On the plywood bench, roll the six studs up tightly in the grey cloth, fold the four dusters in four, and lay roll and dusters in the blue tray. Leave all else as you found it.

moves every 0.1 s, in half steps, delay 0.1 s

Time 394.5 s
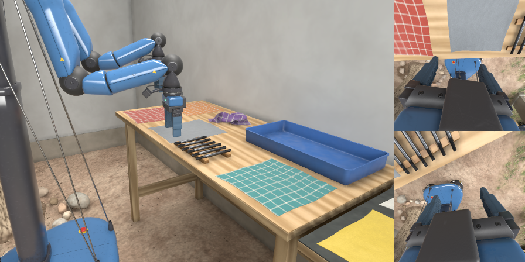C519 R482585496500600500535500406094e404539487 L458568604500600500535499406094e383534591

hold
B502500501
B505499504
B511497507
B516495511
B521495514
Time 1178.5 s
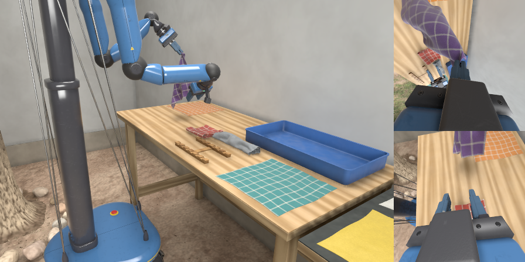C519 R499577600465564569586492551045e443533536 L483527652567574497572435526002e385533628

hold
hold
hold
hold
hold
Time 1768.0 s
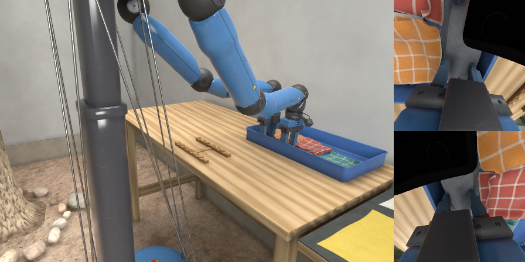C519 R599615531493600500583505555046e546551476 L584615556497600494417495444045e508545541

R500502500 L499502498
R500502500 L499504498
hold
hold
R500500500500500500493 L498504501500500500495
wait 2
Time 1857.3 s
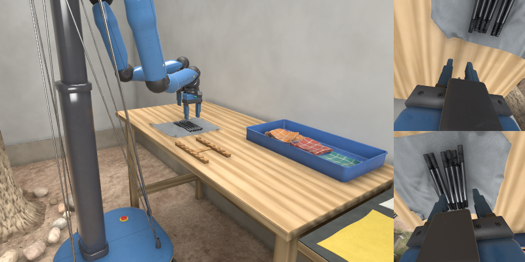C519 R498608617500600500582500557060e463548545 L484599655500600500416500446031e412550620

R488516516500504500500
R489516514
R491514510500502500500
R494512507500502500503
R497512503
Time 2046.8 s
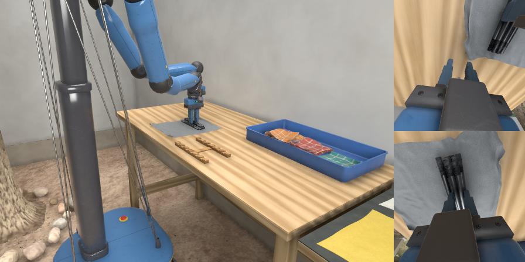C519 R500615622500600500584500554023e466549551 L503606659500600500416500446030e430546627

R500500500500500500505 L501500497
L503502497
L503502497
L502502495
L504502494
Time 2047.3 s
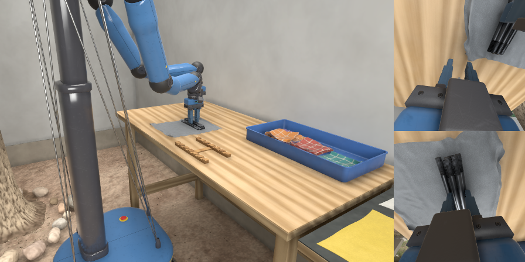C519 R500615623500600500584500554028e466549551 L504606658500600500416500446030e430546627

R500492500 L504504494
R500486500 L505504491
R501484502 L504504489
R503486501 L506504489
R511490500 L509504485
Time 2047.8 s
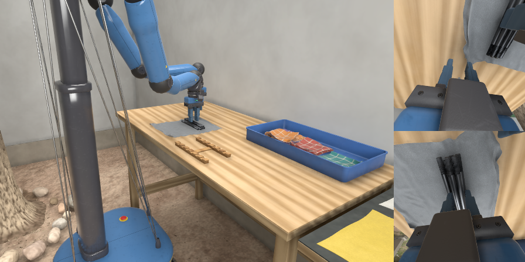C519 R500613623500600500584500554028e466549551 L505607656500600500416500446030e431546626

R519496498 L511504480
R531500495 L512506477500502500500
R541502493 L514506477498502501500
R551500491499502503500 L513506475499502503500
R556500489499502503503 L513506475
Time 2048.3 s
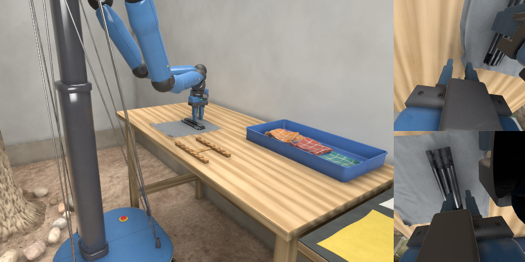C519 R507612622500600500584500554028e469548552 L508609651499600500416499446030e433545624

R559502490 L514508477498502501500
R559502490 L512510477
R554502489498500501500 L510510478500502500500
R546502491 L508510483500502500500
R535502496 L506510489
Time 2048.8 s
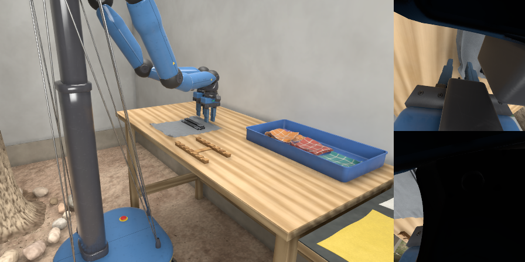C519 R523613619498600499585502553031e477545555 L511612644498600499415498448030e436544623

R523506497 L505510491
R513510499 L502516495
R504514500 L501520497
R501516502 L499520498
R501518502 L499518498
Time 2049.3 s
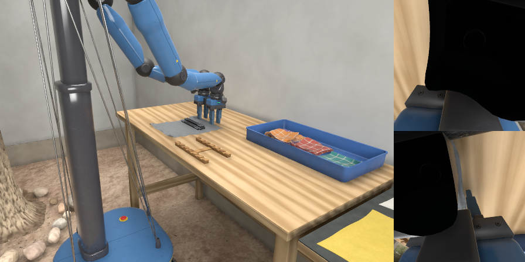C519 R528615618498600498585503553031e481542558 L513616642498600499415498448030e438543622

R501514502 L500514500
R500508500 L500508500
R500504500 L500504500
R500502500500500500495 L500502500500500500496
R497502499 L497502499
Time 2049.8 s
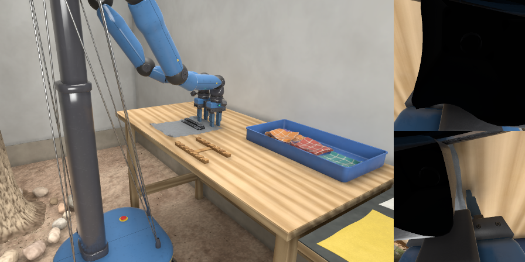C519 R529619619498600498585503553031e482541558 L513619642498600499415498448031e439542623

R497500497499500503490 L497502497499500503491
R494500496 L494502496
R497500497499500503493 L497502497498500501492
R494500496498500501496 L494502496
R497500497498502501497 L495502498499500503497
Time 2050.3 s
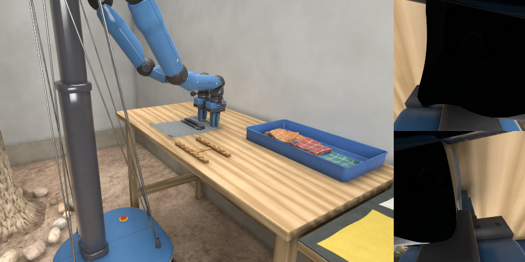C519 R528619618496600498585504553015e482542558 L512619642497600498415496448014e438542622

R495500498 L495502498
R497500497500500500491 L495502498500500500494
R494500496500498500491 L494502496500500500494
R494500496500500500495 L494502496
R497500497
